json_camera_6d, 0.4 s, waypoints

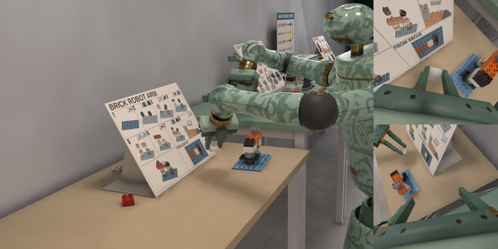R 185 -94 1601, -36 91 -20, -70 -12 70, 109. L 86 63 1344, -10 65 75, 97 -10 22, 31. Base. Camera 1230, -5 -97 -23
{"right": {"position": [0.185, -0.094, 1.601], "rotation": [-0.614, -0.395, -0.684, -0.702, -0.124, 0.702], "gripper": 0.109}, "left": {"position": [0.086, 0.063, 1.344], "rotation": [-0.219, -0.750, 0.623, 0.971, -0.103, 0.218], "gripper": 0.031}, "base": [0.000, 0.000, 0.000]}

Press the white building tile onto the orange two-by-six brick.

{"right": {"position": [0.185, -0.094, 1.601], "rotation": [-0.614, -0.395, -0.684, -0.702, -0.124, 0.702], "gripper": 0.109}, "left": {"position": [0.168, 0.006, 1.375], "rotation": [0.103, -0.769, 0.631, 0.985, -0.008, -0.170], "gripper": 0.028}, "base": [0.000, 0.000, 0.000]}
